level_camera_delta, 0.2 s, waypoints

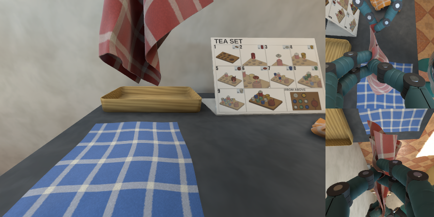R 72 -161 218, -66 75 -1, 1 0 -100, 0, tips 0 -5 145, 12 3 148, -12 2 146. L -27 -208 207, 63 78 1, 3 -2 -100, 0, tips 0 -8 140, 12 -18 144, -12 -16 146. Base. Head 0 23. Camera 975, 0 39 92, 100 0 0

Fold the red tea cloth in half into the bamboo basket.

R503488500500500485500t500528481i500475486m500479488 L498501500500500485500t500485489i500514495m500519492 B500500500 E500500
